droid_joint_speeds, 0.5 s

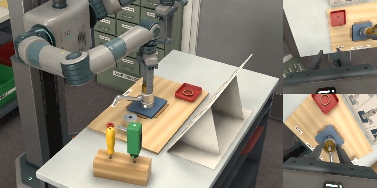R joints 104 27 -87 105 -75 96 -144, 554 -83 112, 0 0 -100, 68 -73 0, 57. L joints 119 38 -89 111 -62 99 -104, 500 168 210, 0 0 -100, 1 -100 0, 58. Torso joints 596. Camera 1344 -1508 1150, -42 72 -55, 86 51 1

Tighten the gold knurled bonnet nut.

[-0.01, 0.00, 0.01, 0.00, 0.00, 0.00, -0.05, 0.87, 0.00, 0.00, 0.00, 0.00, 0.00, 0.00, 0.00, 0.54, 0.000]
